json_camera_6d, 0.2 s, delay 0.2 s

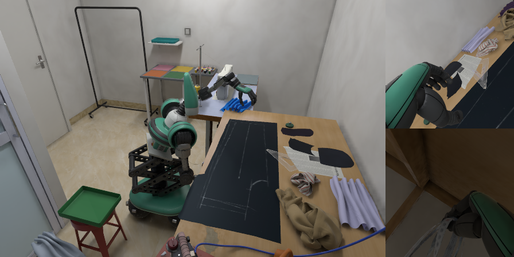R 507 327 1631, 88 43 19, 47 -74 -48, 0, tips 13 48 124, 21 52 126, 3 46 125, -12 47 121, -28 49 109. L 365 -163 1575, 27 92 29, -74 1 68, 57, tips 15 -10 124, 21 -82 126, 4 -83 125, -13 -83 121, -28 -85 109. Base. Camera 1731, -1 -86 -51
{"right": {"position": [0.507, 0.327, 1.631], "rotation": [0.070, -0.510, 0.857, 0.467, -0.742, -0.480], "gripper": 0.000, "thumb": [0.013, 0.048, 0.124], "index": [0.021, 0.052, 0.126], "middle": [0.003, 0.046, 0.125], "ring": [-0.012, 0.047, 0.121], "little": [-0.028, 0.049, 0.109]}, "left": {"position": [0.365, -0.163, 1.575], "rotation": [-0.618, 0.397, -0.679, -0.737, 0.008, 0.676], "gripper": 0.057, "thumb": [0.015, -0.010, 0.124], "index": [0.021, -0.082, 0.126], "middle": [0.004, -0.083, 0.125], "ring": [-0.013, -0.083, 0.121], "little": [-0.028, -0.085, 0.109]}, "base": [0.000, 0.000, 0.000]}

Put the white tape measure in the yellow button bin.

{"right": {"position": [0.507, 0.354, 1.647], "rotation": [0.070, -0.508, 0.859, 0.599, -0.667, -0.443], "gripper": 0.000, "thumb": [0.018, 0.075, 0.111], "index": [0.019, 0.032, 0.117], "middle": [0.005, 0.038, 0.121], "ring": [-0.012, 0.048, 0.121], "little": [-0.027, 0.049, 0.109]}, "left": {"position": [0.365, -0.163, 1.575], "rotation": [-0.618, 0.397, -0.679, -0.737, 0.008, 0.676], "gripper": 0.057, "thumb": [0.015, -0.011, 0.124], "index": [0.022, -0.083, 0.125], "middle": [0.004, -0.083, 0.125], "ring": [-0.012, -0.083, 0.121], "little": [-0.028, -0.085, 0.109]}, "base": [0.000, 0.000, 0.000]}
